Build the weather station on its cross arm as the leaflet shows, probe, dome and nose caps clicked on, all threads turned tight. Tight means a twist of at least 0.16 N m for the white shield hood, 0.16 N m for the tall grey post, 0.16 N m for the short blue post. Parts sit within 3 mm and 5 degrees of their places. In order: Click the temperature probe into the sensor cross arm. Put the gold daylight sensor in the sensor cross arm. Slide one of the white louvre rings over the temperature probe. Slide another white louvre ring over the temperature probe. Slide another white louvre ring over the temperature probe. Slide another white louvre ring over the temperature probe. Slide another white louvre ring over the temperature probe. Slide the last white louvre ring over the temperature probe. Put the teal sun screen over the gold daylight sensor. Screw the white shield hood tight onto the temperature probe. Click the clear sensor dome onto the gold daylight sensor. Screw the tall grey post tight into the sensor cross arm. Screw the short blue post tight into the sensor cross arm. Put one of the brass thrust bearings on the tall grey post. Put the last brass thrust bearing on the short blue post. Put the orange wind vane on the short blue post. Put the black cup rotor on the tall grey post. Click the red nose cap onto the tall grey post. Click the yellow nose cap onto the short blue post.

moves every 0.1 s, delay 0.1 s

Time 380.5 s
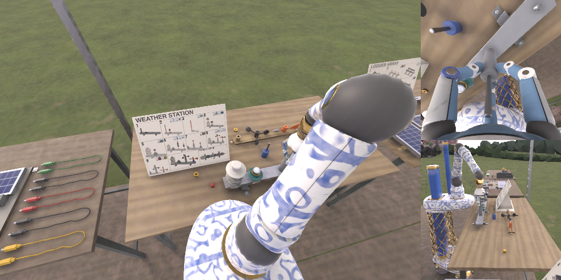C550 R581648352500600501529501404025t500477646i516509645m483510646e548535298 E486550

R500500499499553500500e495500504
R501500499499550500500i476487485m523481483
R501500499499531499500
R501500500499511499500
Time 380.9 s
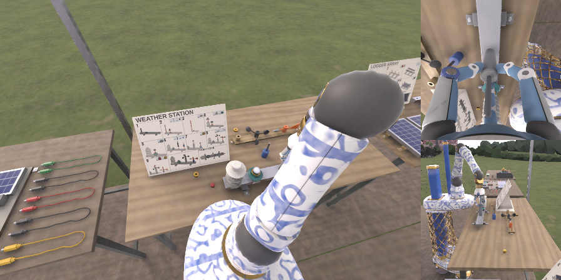C550 R581648352500600501464501407025t500477646i515510645m481509646e546535299 E486550

hold
hold
R500500500500500500500t500522490i479485485m525482483
hold
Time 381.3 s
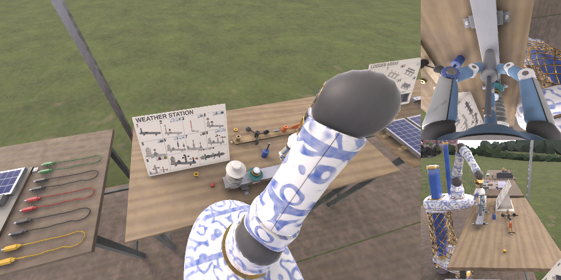C550 R581648352500600501461501408025t500477646i515510645m481509646e545535299 E486550

hold
hold
R501500500499499500500t500519492i481487488m522484486
R502500500499498500500t500508497i492494496m510493495
R502500500500496500500t500499500i501500500m500500501
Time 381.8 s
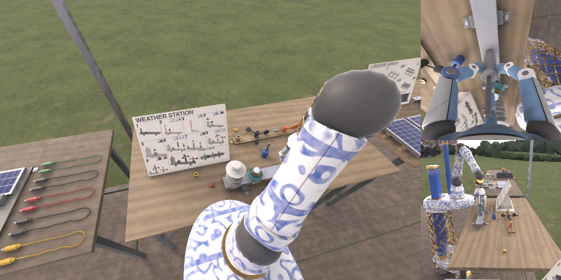C550 R581648352500600500463500407026t500477646i515510646m481509646e546535299 E486550

R501501500500493500500t500499500i501500500m499500500
R501501499499484500500t500498500i502500500m500500499
R500501500499474500500t500498500i502500500m500501499
R500500500500462500500t500496500i505502500m498503500
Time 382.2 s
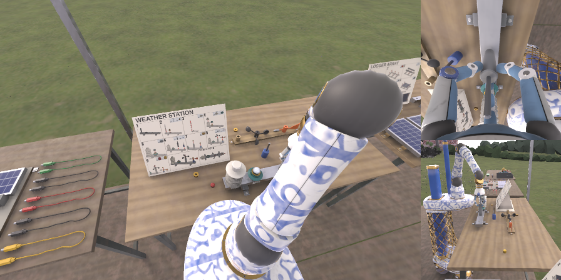C550 R581648352500600500485500401031t500474647i517511646m478510647e546536299 E486550

R500499500501453500500t500494500i508504500m495505500
R500500500501449500500t500497500m496504500
R500500500500448500500i505502501
R500500500500448500500i503501501e509501494
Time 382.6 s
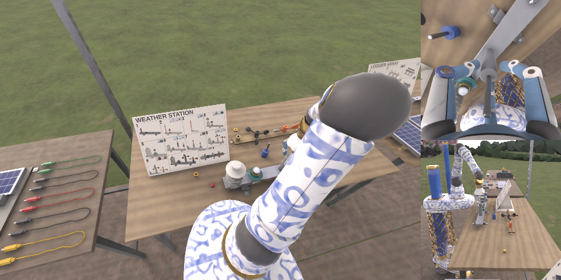C550 R581648352500600500556500417043t500470647i524514646m474515647e548536298 E486550

R500499500500448500500
R500499500500448500500
R500500500500448500500
R500500500500448501500
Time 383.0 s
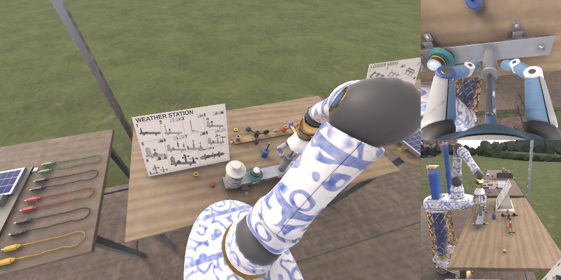C550 R581648352501600500598499482044t500470647i525515647m474515647e552536295 E486550

R500500500500448501500
R500500500501448500500e510502493
R499500500501448500500
R500499500500448500500
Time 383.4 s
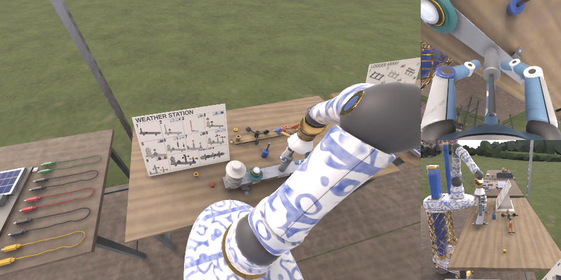C550 R581648352500600500582500557044t500470647i525515647m474515647e555537293 E486550

R500499501500448500500
R500500500501448500500
R500500500501448500500e513504492
R500500500500448500500
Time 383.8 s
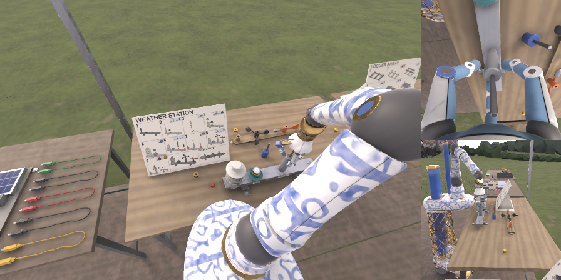C550 R581648352500600500517499599044t500470647i525515647m474515647e560538290 E486550

R500500500500448500500
R499500500500448500500
R500499500500448500500e515506491
R500499500501448500500
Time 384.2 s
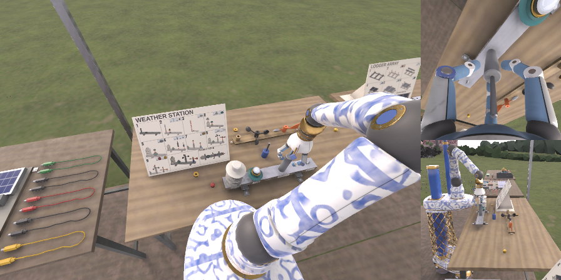C550 R581648352500600500442500581044t500470647i525515647m474515647e566540287 E486550

R500500500501448500500
R499500500500448500500
R500500501501448500500e518510491
R500500500501448500500
